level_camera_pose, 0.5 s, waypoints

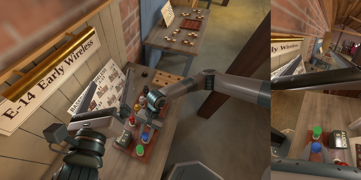R -1 714 190, -24 87 -44, -88 0 47, 36. L -95 283 246, 10 7 99, 91 -40 -7, 128. Base. Camera 800, -6 81 59, 100 7 0
R500678297476587456412500547036 L476571311510507599591460493128 B500500500

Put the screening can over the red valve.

R500677297477587456412500547053
